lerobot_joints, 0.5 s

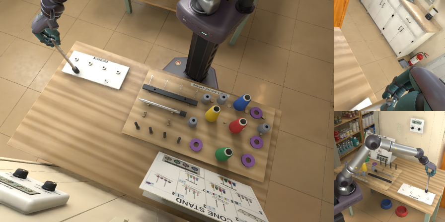R joints 25 41 -1 71 -14 33 24, 658 -304 238, 0 0 -100, 77 -64 0, 5, tips 15 35 124, 21 59 126, 4 52 125, -12 50 122, -27 53 109. Torso joints 756. Base. Camera 764 361 871, -27 -20 -94, -65 76 2
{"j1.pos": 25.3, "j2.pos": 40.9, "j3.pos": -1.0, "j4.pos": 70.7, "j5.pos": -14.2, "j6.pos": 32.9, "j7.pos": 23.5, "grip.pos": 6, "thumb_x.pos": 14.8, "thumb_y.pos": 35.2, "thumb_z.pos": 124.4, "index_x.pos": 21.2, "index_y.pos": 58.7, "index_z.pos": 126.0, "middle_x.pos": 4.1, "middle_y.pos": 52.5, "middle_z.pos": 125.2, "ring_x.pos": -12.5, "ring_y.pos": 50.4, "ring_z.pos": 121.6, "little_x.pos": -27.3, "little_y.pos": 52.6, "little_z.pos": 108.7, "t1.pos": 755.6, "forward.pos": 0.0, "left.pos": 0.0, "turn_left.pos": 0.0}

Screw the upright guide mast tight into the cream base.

{"j1.pos": 8.8, "j2.pos": 48.6, "j3.pos": -21.0, "j4.pos": 59.7, "j5.pos": -18.6, "j6.pos": 54.0, "j7.pos": 65.8, "grip.pos": 0, "thumb_x.pos": 14.8, "thumb_y.pos": 43.5, "thumb_z.pos": 122.1, "index_x.pos": 20.3, "index_y.pos": 52.1, "index_z.pos": 123.8, "middle_x.pos": 4.6, "middle_y.pos": 51.4, "middle_z.pos": 124.3, "ring_x.pos": -12.5, "ring_y.pos": 50.8, "ring_z.pos": 121.6, "little_x.pos": -27.3, "little_y.pos": 52.5, "little_z.pos": 108.7, "t1.pos": 755.3, "forward.pos": 0.0, "left.pos": 0.1, "turn_left.pos": 0.0}
